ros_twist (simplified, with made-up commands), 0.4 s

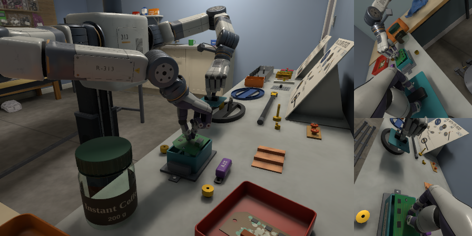R 472 -198 84, 1 0 -100, 47 88 0, 0, tips 15 37 124, 17 51 125, 7 44 74, -10 41 66, -21 40 59. L 429 79 123, 0 0 -100, 0 100 0, 9, tips 16 -30 124, 16 -63 125, 7 -45 62, -11 -43 56, -22 -41 51. Camera 708 -724 354, -44 82 -35, 88 47 -1

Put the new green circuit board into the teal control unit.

right_twist: {linear: {x: 0.000, y: -0.001, z: -0.025}, angular: {x: 0.00, y: 0.00, z: 0.00}}
right_gripper: {position: 0.000}
right_thumb: {thumb_x: 0.002, thumb_y: 0.016, thumb_z: -0.004}
right_index: {index_x: 0.002, index_y: -0.014, index_z: -0.004}
right_middle: {middle_x: 0.000, middle_y: 0.000, middle_z: 0.000}
right_ring: {ring_x: 0.000, ring_y: 0.000, ring_z: -0.003}
right_little: {little_x: 0.000, little_y: 0.000, little_z: 0.000}
left_twist: {linear: {x: 0.000, y: 0.000, z: 0.000}, angular: {x: 0.00, y: 0.00, z: 0.00}}
left_gripper: {position: 0.000}
left_thumb: {thumb_x: 0.000, thumb_y: 0.000, thumb_z: 0.000}
left_index: {index_x: 0.000, index_y: 0.000, index_z: 0.000}
left_middle: {middle_x: 0.000, middle_y: 0.000, middle_z: 0.000}
left_ring: {ring_x: 0.000, ring_y: 0.000, ring_z: 0.000}
left_little: {little_x: 0.000, little_y: 0.000, little_z: 0.000}
